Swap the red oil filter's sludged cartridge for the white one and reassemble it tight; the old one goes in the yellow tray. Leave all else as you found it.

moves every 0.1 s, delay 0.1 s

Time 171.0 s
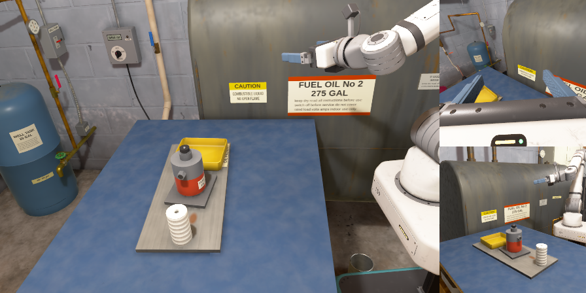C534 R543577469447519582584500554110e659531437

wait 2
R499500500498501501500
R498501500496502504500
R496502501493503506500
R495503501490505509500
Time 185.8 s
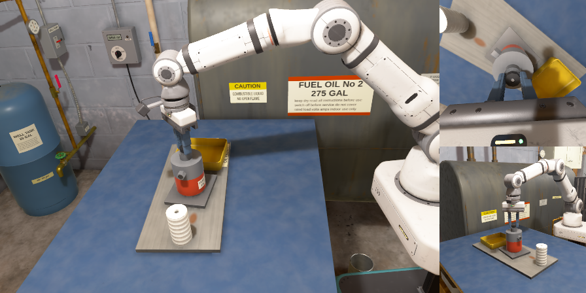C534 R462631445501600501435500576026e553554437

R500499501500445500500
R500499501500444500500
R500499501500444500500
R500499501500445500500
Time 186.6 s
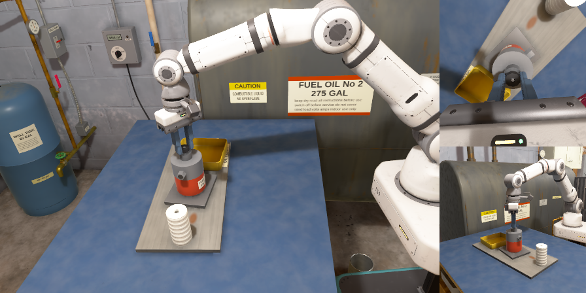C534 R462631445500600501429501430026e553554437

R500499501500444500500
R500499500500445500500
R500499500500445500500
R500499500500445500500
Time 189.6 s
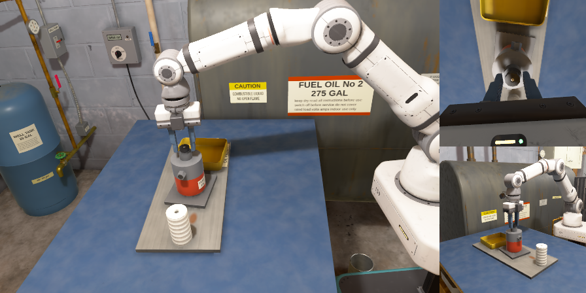C534 R462630445500600500600500490036e553554437

R500500500500554500500
R500500500500554500500
R500500500500554500500
R501500500500554500500
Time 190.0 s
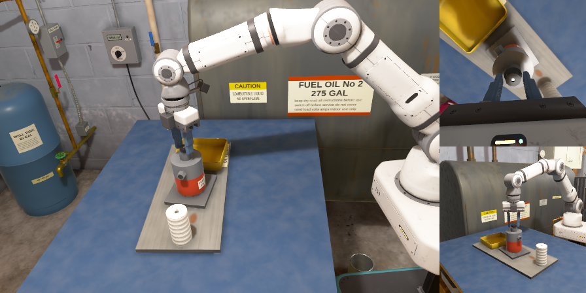C534 R462631445500600501561500421036e553554437

R501499500500554500500
R500499500500554500500
R500500500500554500500
R500500500499554500500
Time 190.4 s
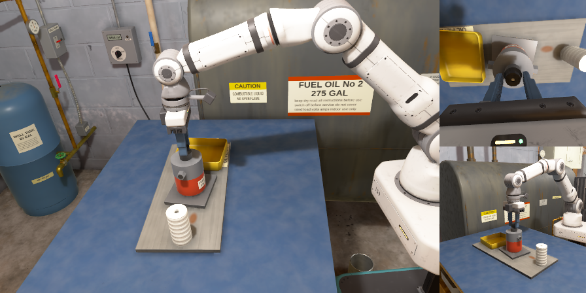C534 R462630445500600501485501401036e553554437

R500500500499554500500
R500500500500555500500
R500500500500555500500
R500499500500554500500
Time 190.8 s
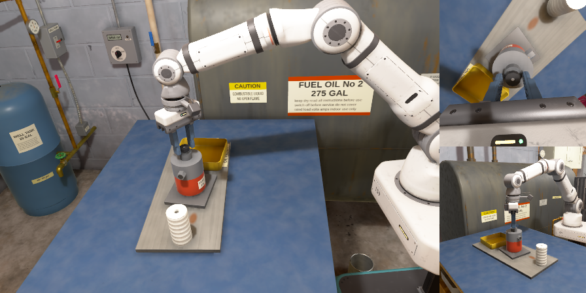C534 R462631445500600501418501442036e553554437

R501499500500554500500
R501500500500554500500
R500500500500554500500
R500500500500554500500
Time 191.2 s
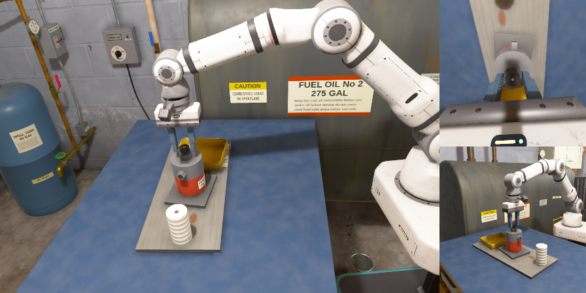C534 R462631445500600501402500519036e553554437

R500500500500554500500
R500499500500554500500
R500499500500551500500
R500500500500532500500
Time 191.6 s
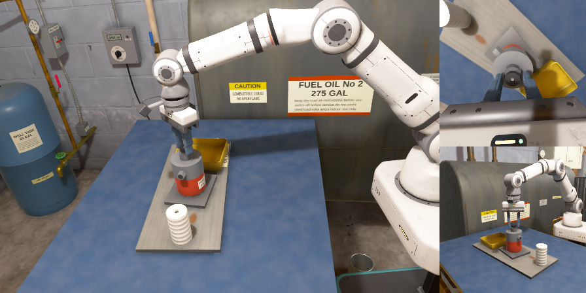C534 R462630445500600500446500584036e553554437

hold
R501500500500502500500
R501500500500500500464
hold
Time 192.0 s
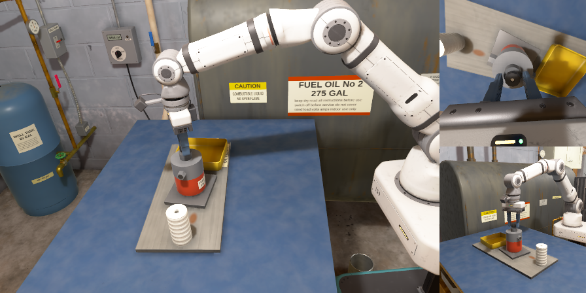C534 R462631445501600500472500596036e553554437

hold
hold
hold
hold
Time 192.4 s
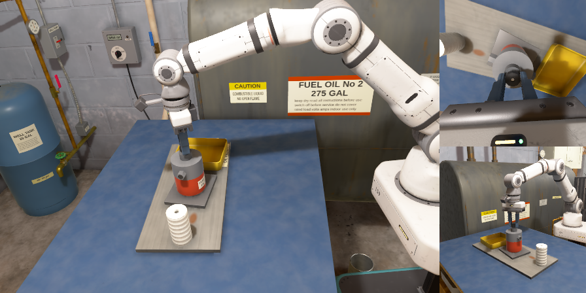C534 R462631445501600500472500596026e553554437

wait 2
R500499500500477500500
R500499500500455500500
R500499500500446500500
R500499500500445500500
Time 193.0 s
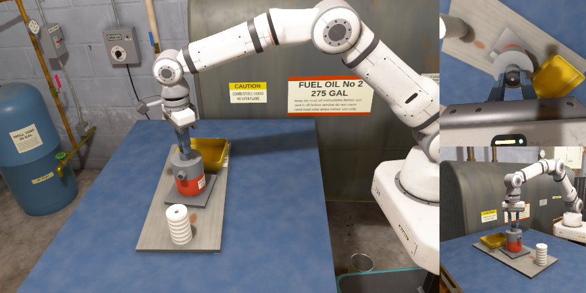C534 R462631445501600500442500582026e553554437

R500499500500445500500
R500499500500445500500
R500499500500445500500
R500499500500445500500
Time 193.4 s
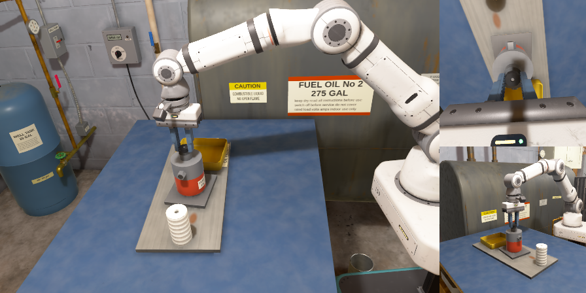C534 R462631445501600501401501514026e553554437

R500498500500445500500
R500498500500445500500
R500498500500445500500
R500498500500445500500
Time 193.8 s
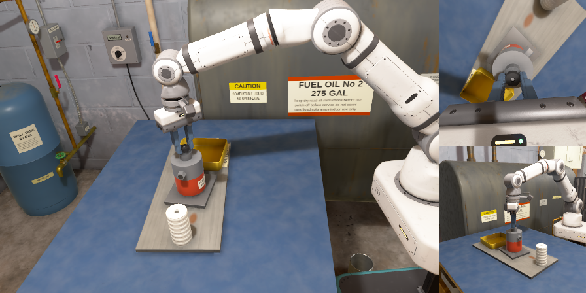C534 R462631445501600501422501437026e553554437

R500498500500446500500
R501498500500446500500
R501498500500445500500
R501498500500445500500
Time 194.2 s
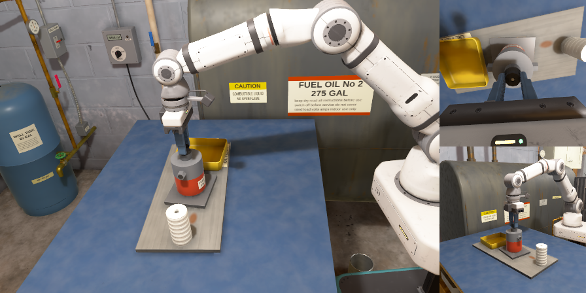C534 R462630445500600501492501400026e553554437

R501497500500445500500
R501497500500445500500
R501497500500445500500
R500497500500445500500
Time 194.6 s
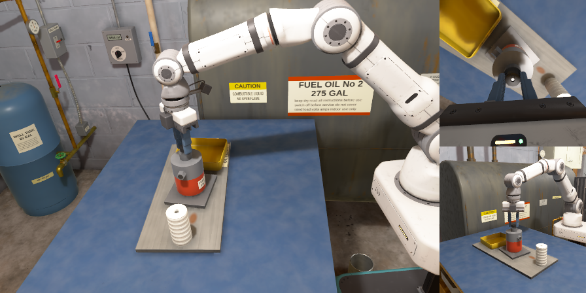C534 R462630445500600501568500426026e553554437

R500497500500445500500
R500497500500445500500
R500497501500445500500
R500497501500445500500
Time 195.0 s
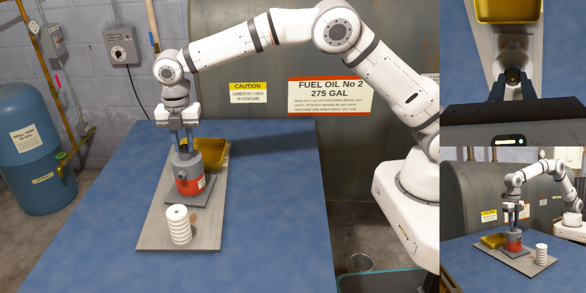C534 R462630444500600501600500499026e553554437

R500497501500445500500
R500496501500445500500
R500496500500445500500
R500496500500449500500
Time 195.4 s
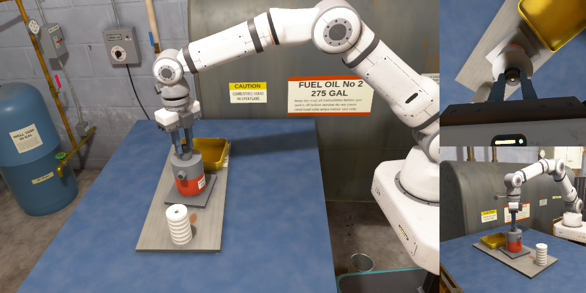C534 R462630445500600500569499572026e553554437

R500496500500468500500
R500496500500488500500
hold
hold
